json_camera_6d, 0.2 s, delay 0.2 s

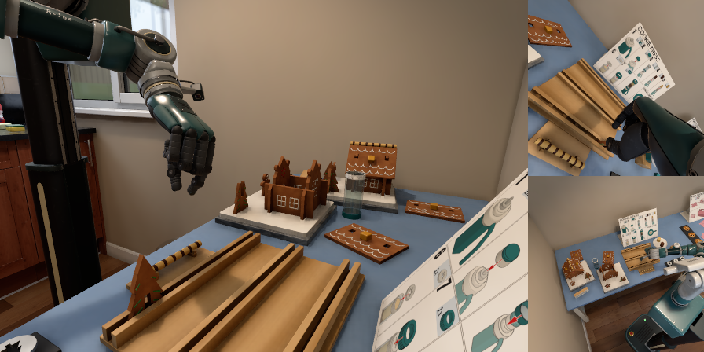R -124 14 460, -15 99 5, 85 15 -50, 8, tips 15 29 124, 16 62 124, 6 43 74, -10 40 65, -21 39 59. Base. Camera 308, 2 -97 -25
{"arm": {"position": [-0.124, 0.014, 0.460], "rotation": [0.503, 0.032, 0.863, 0.851, 0.153, -0.502], "gripper": 0.008, "thumb": [0.015, 0.029, 0.124], "index": [0.016, 0.062, 0.124], "middle": [0.006, 0.043, 0.074], "ring": [-0.010, 0.040, 0.065], "little": [-0.021, 0.039, 0.059]}, "base": [0.000, 0.000, 0.000]}

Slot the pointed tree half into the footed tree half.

{"arm": {"position": [-0.151, 0.070, 0.393], "rotation": [0.475, 0.203, 0.856, 0.848, 0.152, -0.507], "gripper": 0.009, "thumb": [0.015, 0.029, 0.124], "index": [0.015, 0.065, 0.125], "middle": [0.006, 0.043, 0.074], "ring": [-0.010, 0.040, 0.067], "little": [-0.021, 0.039, 0.059]}, "base": [0.000, 0.000, 0.000]}
